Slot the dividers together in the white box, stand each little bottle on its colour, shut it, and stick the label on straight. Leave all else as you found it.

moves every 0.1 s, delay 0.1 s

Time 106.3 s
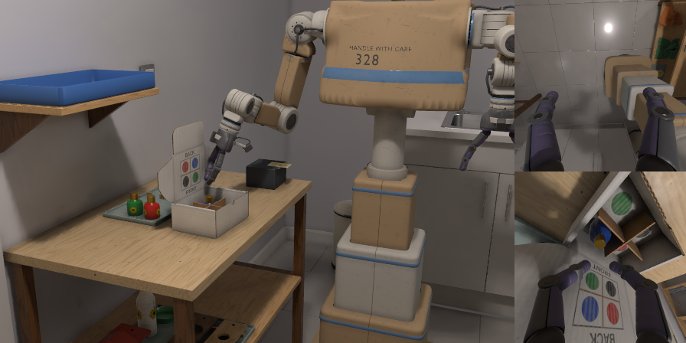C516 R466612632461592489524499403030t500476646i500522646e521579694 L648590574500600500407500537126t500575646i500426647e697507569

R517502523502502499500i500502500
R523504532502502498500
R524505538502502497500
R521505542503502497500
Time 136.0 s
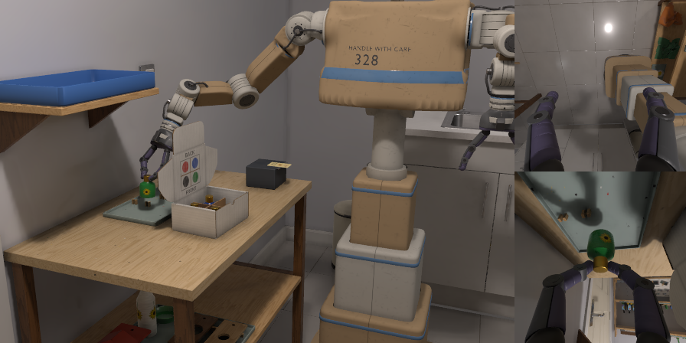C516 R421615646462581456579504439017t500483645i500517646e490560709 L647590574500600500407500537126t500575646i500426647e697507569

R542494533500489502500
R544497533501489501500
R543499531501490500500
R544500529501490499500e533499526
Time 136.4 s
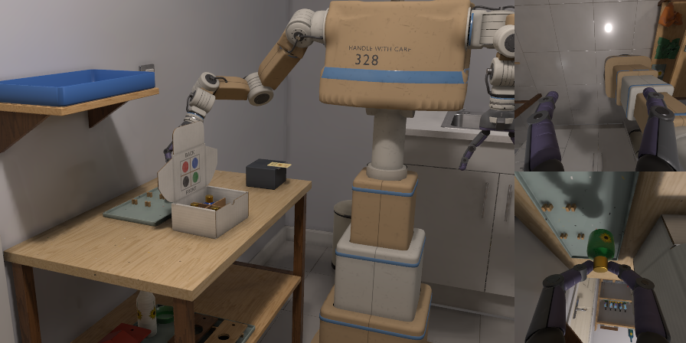C516 R439613661466581452587508452017t500483645i500517646e502560726 L647590574500600500407500537126t500575646i500426647e697507569

R546499525501490499500
R548498521501490498500
R550496514501490498500e527488524
R551494506500490497500e522484523
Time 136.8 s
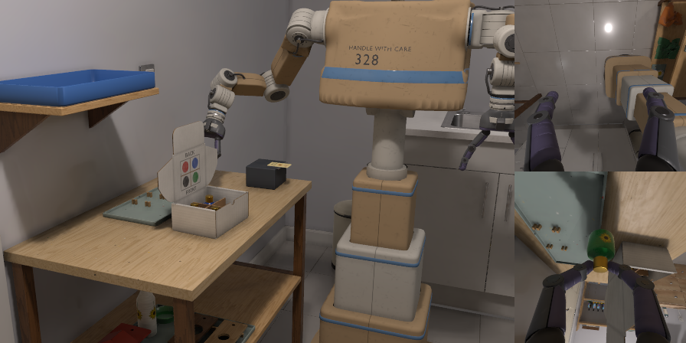C516 R459612671475582449593507465017t500483645i500517646e517559737 L647590574500600500407500537126t500575646i500426647e697507569

R550491496499489497500
R546488487498489497500
R538486477498490498500
R531484467497490498500
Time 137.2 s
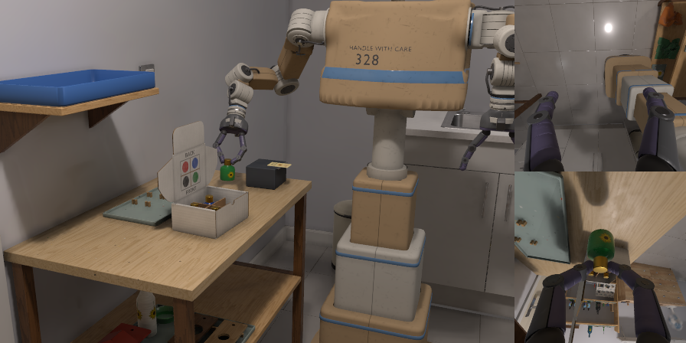C516 R480608667486583445598504480017t500483645i500517646e525554744 L647590574500600500407500537126t500575646i500426647e697507569

R520485460497489498500e463496492
R509487455498489498500e448495483
R498491452499490499500e440494472
R490495451500492499500e438491464
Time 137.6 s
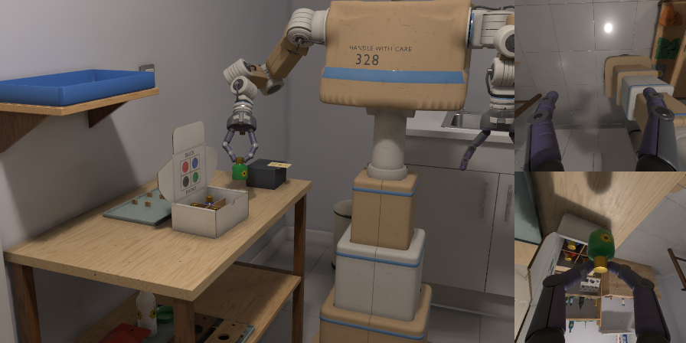C516 R487603648496581442600501495017t500483645i500517646e511553740 L647590574500600500407500537126t500575646i500426647e697507569

R487503455502493499500
R485510459502494500500
R487520471502496500500
R492528482501497500500
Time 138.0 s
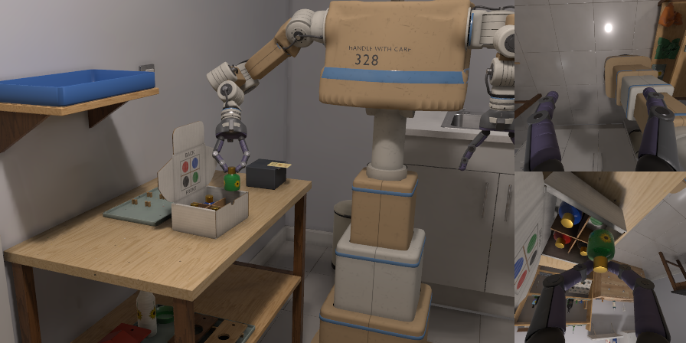C516 R481606629503583444600500505017t500483645i500517646e489552723 L647590574500600500407500537126t500575646i500426647e697507569

R496533491
R499534498
R501530501
R501523501
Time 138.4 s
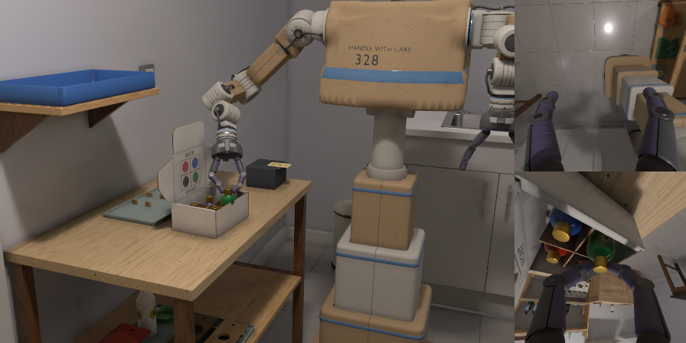C516 R480621625504583445600500508017t500483645i500517646e491558716 L647590574500600500407500537126t500575646i500426647e697507569

R501514501
R500507501t500512495i500482493
R501502501t500504499i500494498
Rt500499500i500501500
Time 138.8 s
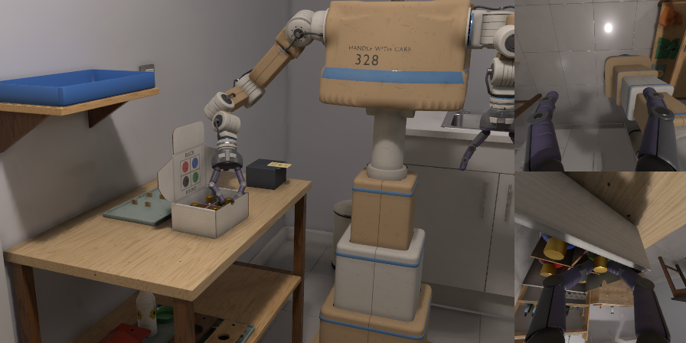C516 R480627625504583445600500508017t500483645i500517646e494561716 L647590574500600500407500537126t500575646i500426647e697507569

Rt500497500i500503500
Rt500497500i500503500
hold
hold
Ri500502500
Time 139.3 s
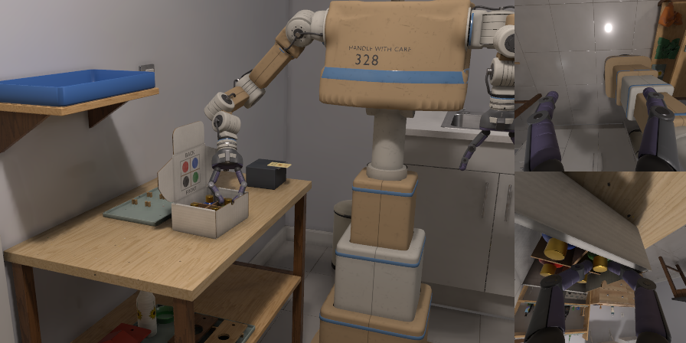C516 R480627625504583445600500507024t500479646i500520646e494561716 L647590574500600500407500537126t500575646i500426647e697507569

hold
Ri500503500
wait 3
R501490500500501500500 L499500499500498502500t500488500i500512500
R500480500e497498499 L497502497501496505500e508499504
R501474500e491492499 L493504495502494509500t500490499i500511499
R501472500t500499500e486488499 L490505493502492512500t500493499i500510499
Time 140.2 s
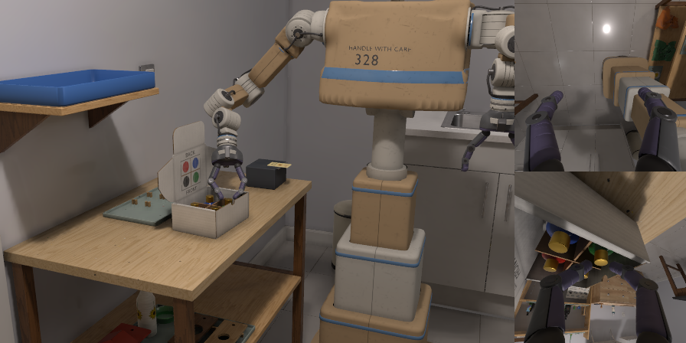C516 R480623625503583445600500507026t500479646i500522646e493560716 L646591574497600501406497534112t500565647i500436647e699507570

R500474501501500500500t500498500e487489498 L489505491502490513500t500494500i500511500
R501476500t500496500i500502501 L489505491502488514500t500494500i500512500
R503483493500498500500t500497500 L489505491502488514500t500494500i500513500
R506489485499495501500 L488504490502488514500t500493500i500512500
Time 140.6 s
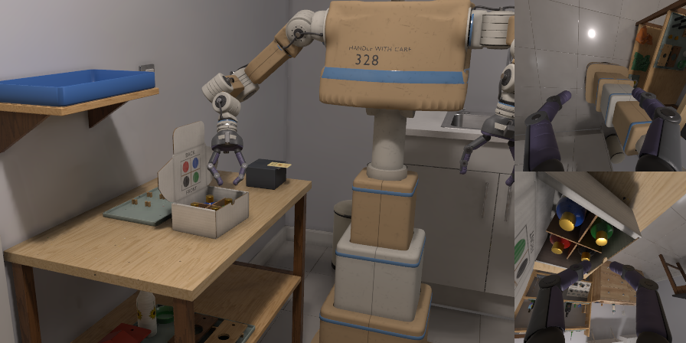C516 R480612625503584445600500506029t500477646i500522646e488555716 L641593570478597503405478520091t500556646i500449647e707511575

R512489474499491502500 L489503490502488514500t500492500i500512500
R517484465498488503500 L490502490502488514500t500492500i500512500
R520480461496487504500e486496463 L490502489502488514500t500492500i500512500
R523478460494486504500e489496464 L490501490502488514500t500492500i500512500
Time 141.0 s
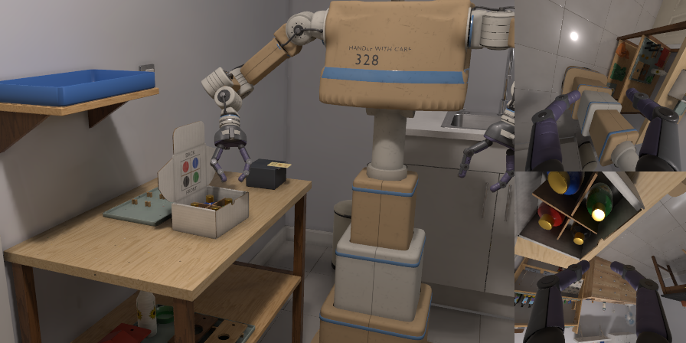C516 R484607614507583444598504518032t500476646i500524647e484555705 L635595565458591500409458501067t500547646i500463646e714515580

R524476463493486504500e496501467 L491500491503488514500t500491500i500511500
R525474467491486504500e497500472 L491499491503488514500t500488500i500505500
R526472470490485504500e495496477 L492499490502487514500t500488500i500504500
R527471473489485504500e498497478 L492499490502487514500t500488500
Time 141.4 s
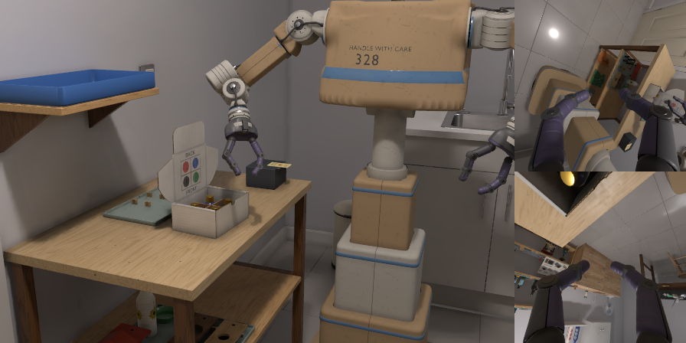C516 R495597597514578439592513537032t500476646i500524647e480554692 L630596560441581495421441483043t500535646i500476647e718518584

R527470477489485503500 L492498490503488513500t500497499i500508498
R528468479489485503500 L493498490503488513500t500489496i500520493
R528466481490485503500 L493498489503487514500t500497499i500504499
R528465484490486503500e496490479 L493497490503487514500t500490498i500509497
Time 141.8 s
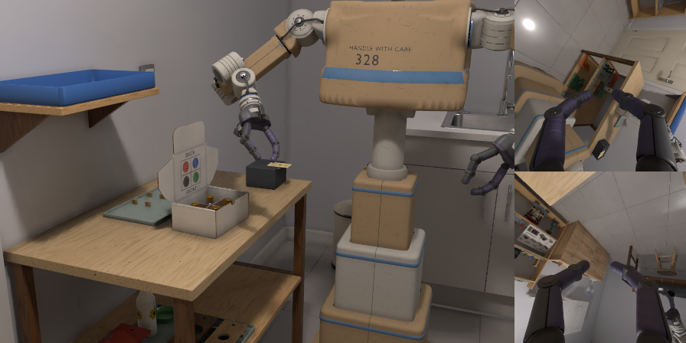C516 R507584585525568431580526554032t500476646i500524647e480553682 L626595554428568486439428466022t500524645i500485644e721521587

R529461487490485503500e494486479 L493497490502487513500t500502503i500489504
R528460490491485503500e494483477 L494497491502488513500t500503502
R528460492493485503500e492478476 L493497491502488513500i500490503
R525462494494487503500e492474477 L493497491502487513500
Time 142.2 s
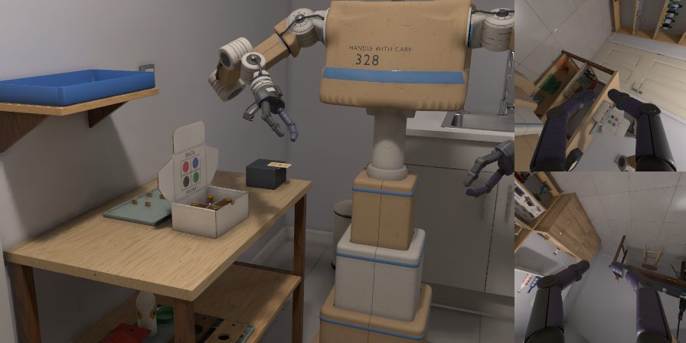C516 R520567578537560429564538566032t500476646i500524647e477548673 L623594549420553474462420453022t500521646i500483646e721525589

R518470497496491502500e494479483 L494497492502487513500
R512480499499496499500e495483489 L495497493502489512500i500499500
R506490501508508486500e497489495 L496497496501492508500
R501495501518521473500 L498497498504493507500
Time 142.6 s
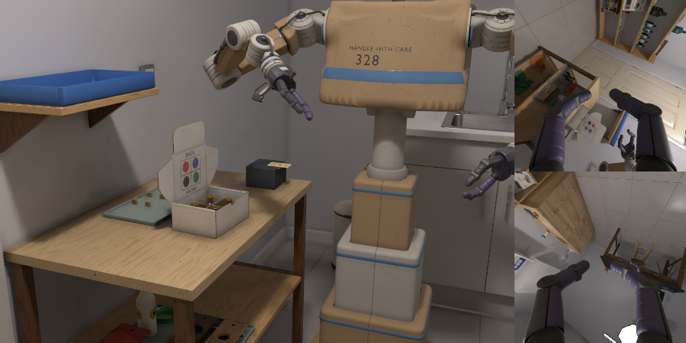C516 R529555576545558431554544572032t500476646i500524647e474538665 L620593544417539461487417445027t500522646i500479647e719531590

R499498501522527467500 L498498500518489512500e496504498
R500499501522528467500 L499499501533484519500
R500499502523528467500e500500500 L500498501540482522500
R500499502522528467500e498496501 L500498501541483522500
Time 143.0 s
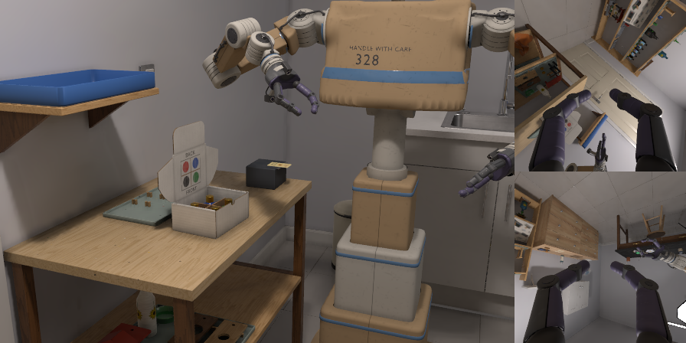C516 R529554576546557432586492551032t500476646i500524647e475538665 L619593543417535456512435425028t500522646i500478647e718533590

R500499501523529466500 L500499501542483522500
R500499501523528466500 L500499501542482522500
R500499501522528467500 L500498501541482522500
R500499502523528467500 L500498502542482522500
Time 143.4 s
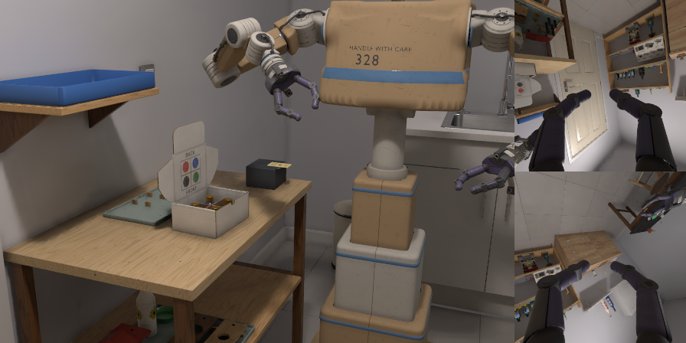C516 R529554576546557432579439502032t500476646i500524647e474538665 L620593543417535456546499411028t500522646i500478647e719533591

R500498502523528467500e498496500 L500499502542482522500
R500499502523528467500 L500499501542482523500
R500499501522528467500 L500499501541483523500
R500499501522529466500 L500498501541482522500
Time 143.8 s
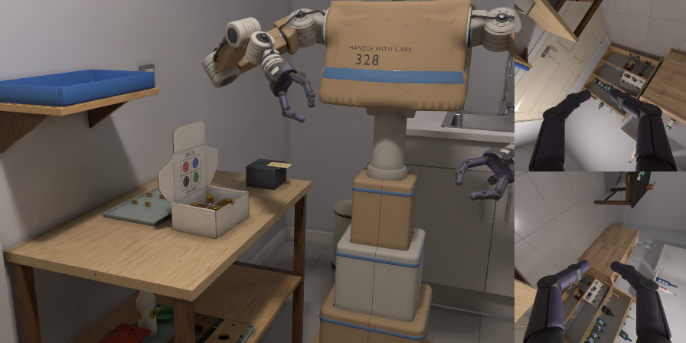C516 R529554576546558432532418452032t500476646i500524647e474537665 L620593543417535456555564447028t500522646i500478647e719534592

R500498501522529467500e501501499 L500498501541482522500e499500499
R500499502521526469500e497494501 L500498501541483522500
R500499502513516481500 L500499501541483522500
L500499502542482522500
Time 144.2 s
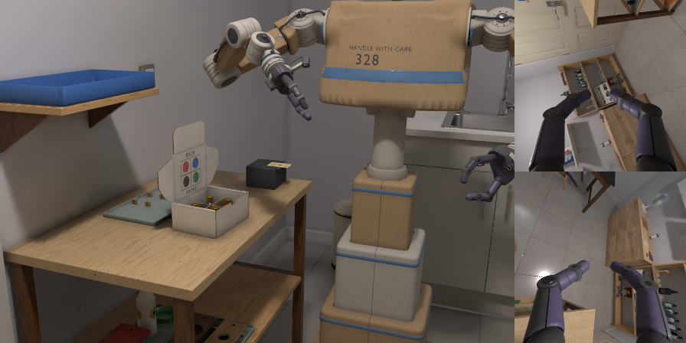C516 R529554576546557432468439427032t500476646i500524647e474537665 L619593543417535456534593511028t500522646i500478647e719535592

R500498501500501499500 L500498501542482522500
L500499501541483522500
L500499501541482523500
L500498501538483520500
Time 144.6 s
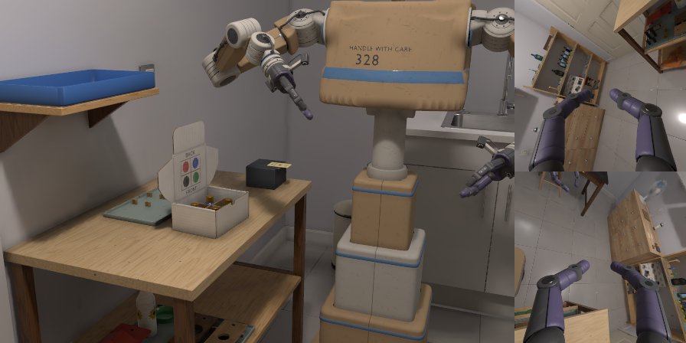C516 R529554576545557432461444427032t500476646i500524647e474537665 L620593543417536457493570571028t500522646i500478647e720536593

L500498501524490513500
hold
hold
hold
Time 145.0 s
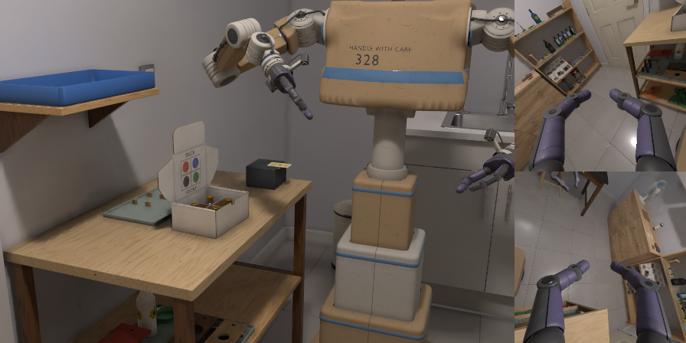C516 R529554576545557432461444427032t500476646i500524647e474537665 L620593543417535457470537588028t500522646i500478647e720537594

hold
L500498502
R499499503 L500497503
hold
hold
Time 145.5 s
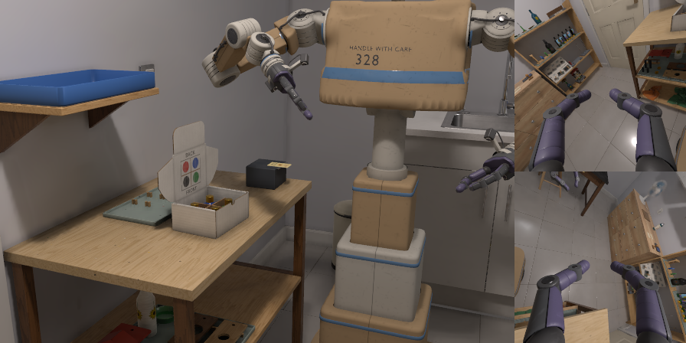C516 R529554576545557432461444427032t500476646i500524647e474537665 L620592543417535457470538588028t500522646i500478647e720536594

hold
L500499501518492509500
L500499501532486517500
L500499502524490513500
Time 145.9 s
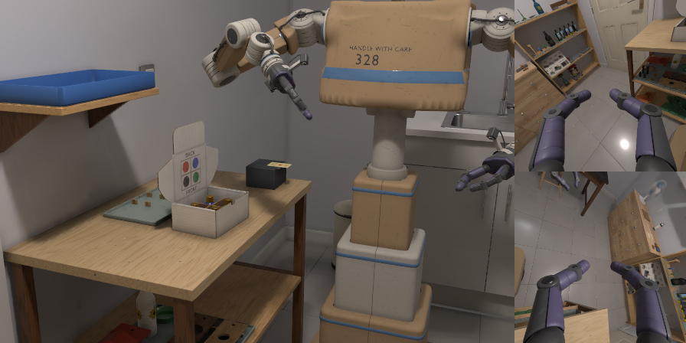C516 R529554576545557432461444427032t500476646i500524647e474537666 L620593543417535457461518590028t500522646i500478647e720536594

L500498501
hold
hold
B500501499
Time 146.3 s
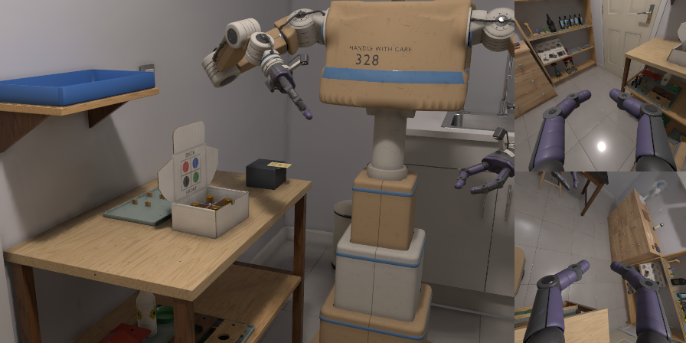C516 R529554576545557432461444427032t500476646i500524647e474537666 L620593543417535457455503589028t500522646i500478647e720537595

B502502494
B504505488
B506508481
B508510475
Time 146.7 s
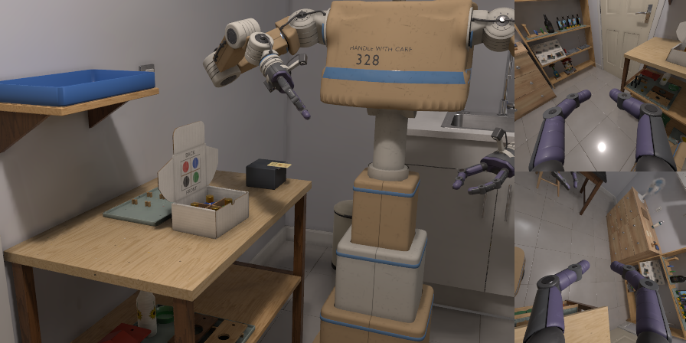C516 R527554577544557430459444428032t500476646i500524647e475537667 L617592542416535459457503590028t500522646i500478647e720537591

B509512469
B511515463
B514518456
B516519452
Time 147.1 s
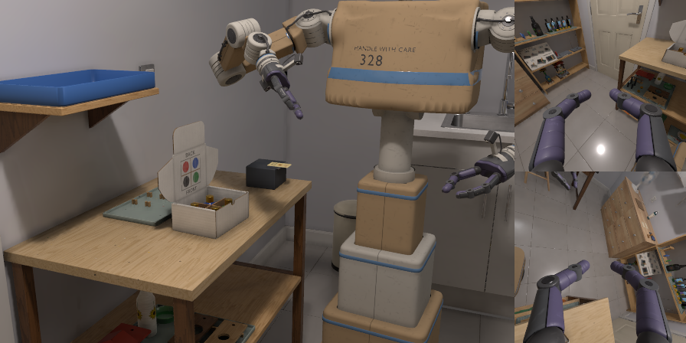C516 R522554579536557426452444433032t500476646i500524647e479537673 L608592534412535468467503594028t500522646i500478647e716537575

B517521446
B519523441
B521525436
B521526434
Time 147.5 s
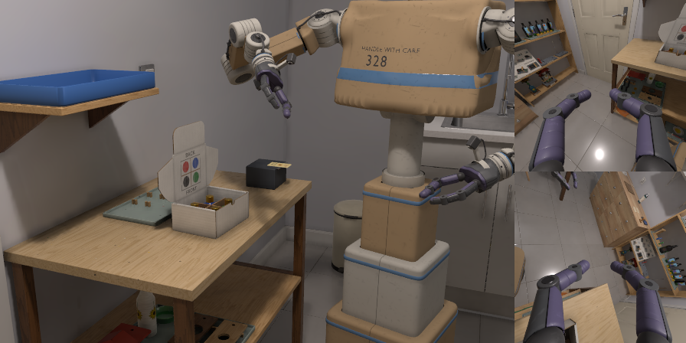C516 R514554582523557421441444442032t500476646i500524647e487537683 L591592524408535483483503599028t500522646i500478647e704537547

B523528429
B524529426
B524530424
B526531420
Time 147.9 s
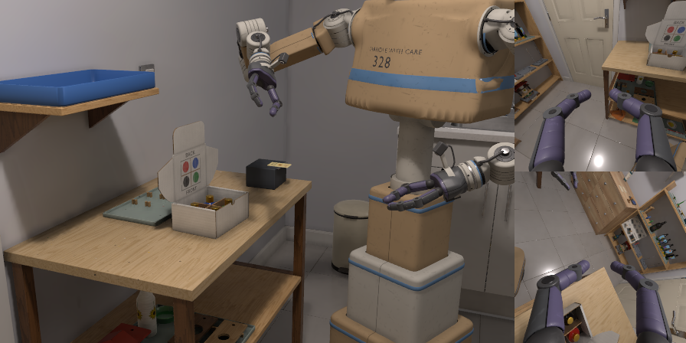C516 R505554590505557418430444456032t500476646i500524647e500537693 L567593516406535504505503600028t500522646i500478647e683537515

B526531420
B527531419
B528532416
B527532417
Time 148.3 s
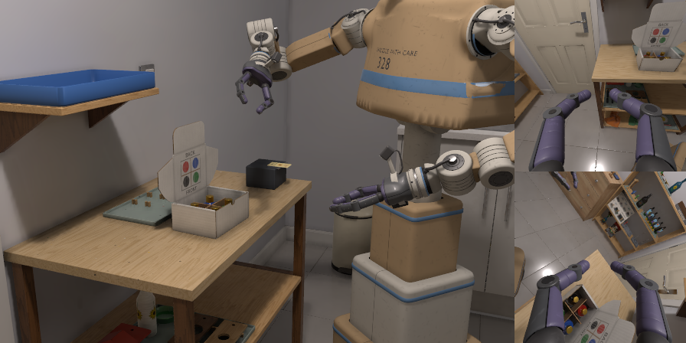C516 R496554600485557419421444475032t500476646i500524647e517537702 L538592514410535527530503595028t500522646i500478647e651537483

B527533417
B527532419
B527531419
B526531419
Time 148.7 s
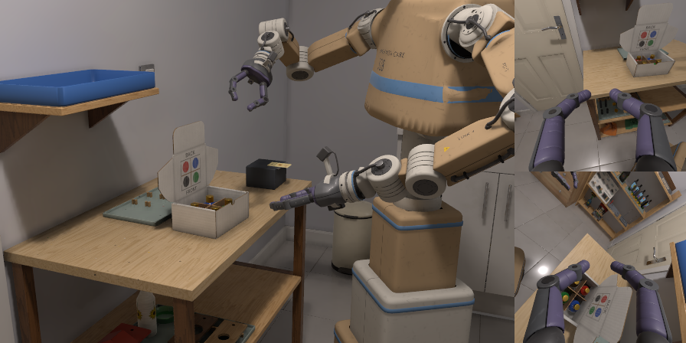C516 R491554613465557426417444496032t500476646i500524647e537537706 L509593518420535549553503585028t500522646i500478647e610537460

B525531421
B524529427
B523527430
B522526433
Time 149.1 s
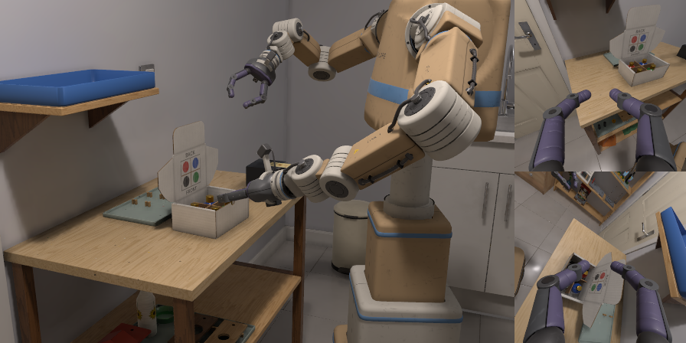C516 R489554625448557437419444516032t500476646i500524647e556537705 L484593529434535567572503570028t500522646i500478647e568537449

B521525436
B519524440
B517521445
B516520450
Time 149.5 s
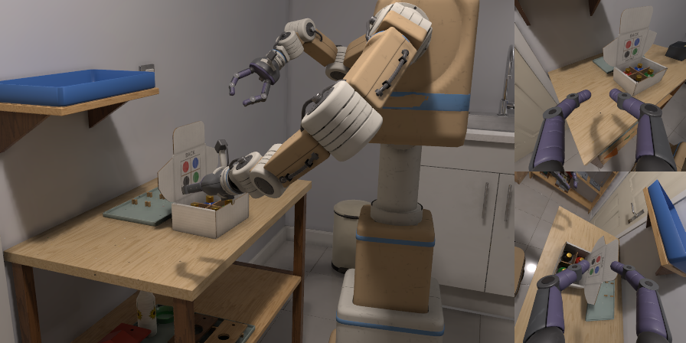C516 R489554636437557448423444531032t500476646i500524647e571537701 L466593542448535578584503555028t500522646i500478647e532537447

B515518455
B512516461
B510513467
B508511473
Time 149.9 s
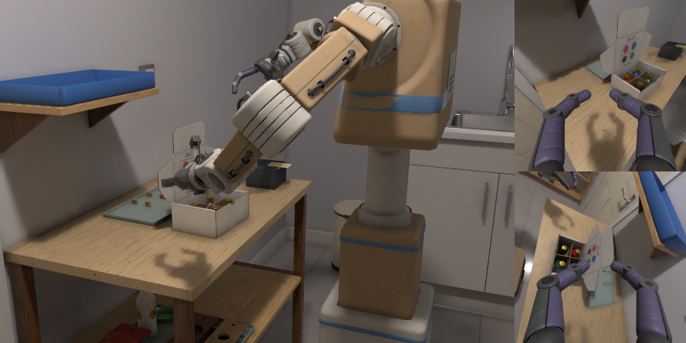C516 R490554643431557456428444541032t500476646i500524647e581537696 L455593553459535584590503543028t500522646i500478647e507537451

B506508479
B505506486
B503503492
hold
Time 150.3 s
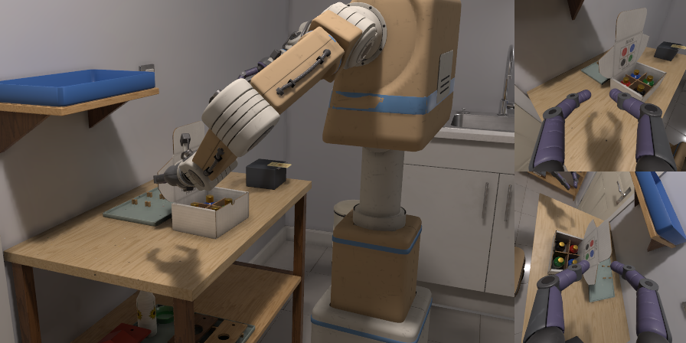C516 R491554646428557460431444545032t500476646i500524647e585537694 L451592558464535586593503538028t500522646i500478647e495537453

hold
hold
hold
hold
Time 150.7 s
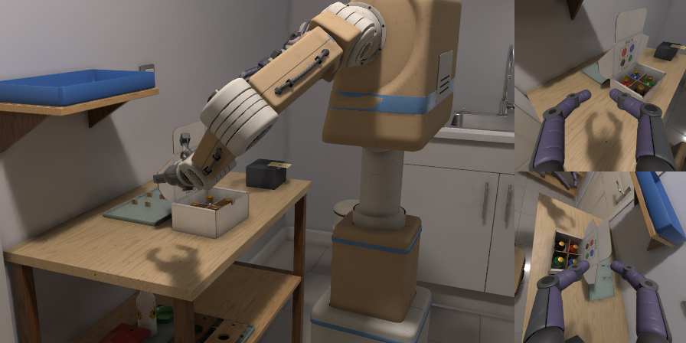C516 R492554646428557461431444545032t500476646i500524647e585537693 L452592559464535586593503538028t500522646i500478647e494537454

R495501497500500499500 L497500505501502500500
R489502493500500498500 L493502511501504500500
R479505489500499497500 L486506519502507500500
R471508485500499496500 L481508526503510500500
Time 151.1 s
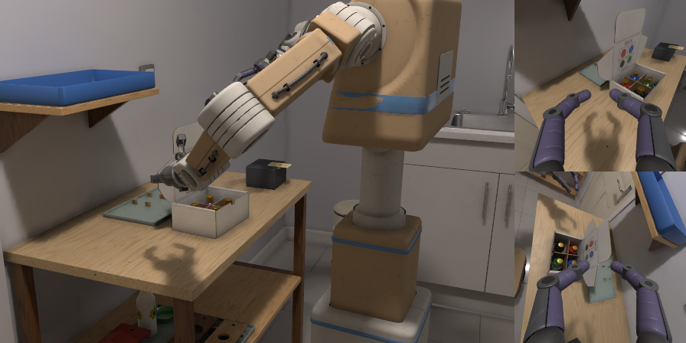C516 R488555644429559460429445545032t500476646i500524647e582537692 L449594562468534588594502534028t500522646i500478647e493538456

R466509482500499495500 L477510530504512500500
R465509481501499495500 L476510531504513500500
R465510481501499495500 L478509531504512500500
R466510481500500495500 L481508528503511500500
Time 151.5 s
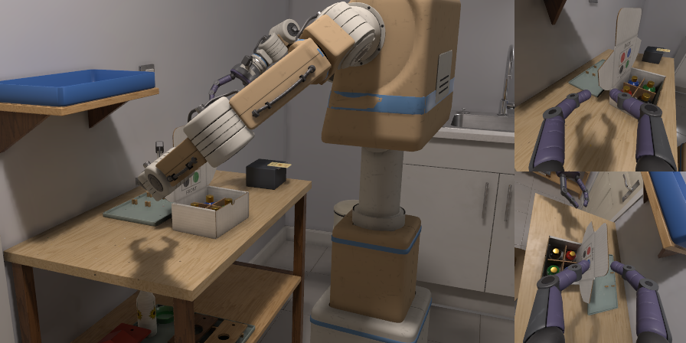C516 R472560636435564459424451543032t500476646i500524647e565536685 L439598576485528595599501515028t500522646i500478647e485546472

R467509482500500495500 L486505521502508500500
R469508484500499496500 L491503514501505500500
R478505488501500497500 L496501506
R487502492
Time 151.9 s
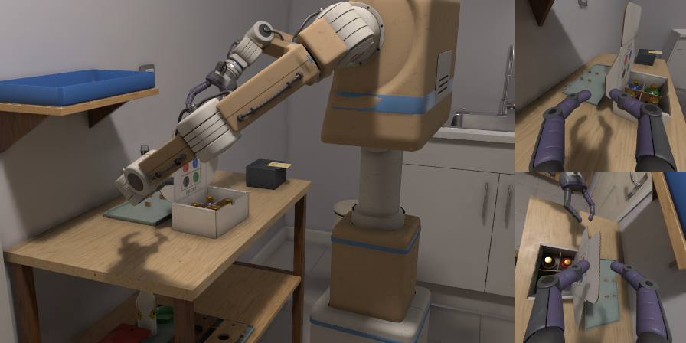C516 R457565629441569458420457542032t500476646i500524647e550531674 L433601584496524597600500504028t500522646i500478647e480549490

R495500496500500500500
hold
hold
hold
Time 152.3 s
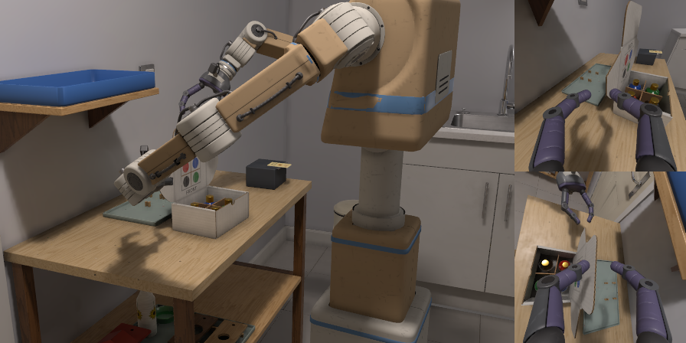C516 R454566627442569458420458542032t500476646i500524647e546529670 L433601584496525597600500504028t500522646i500478647e480549491

hold
R502503500
R502509500
R502515501
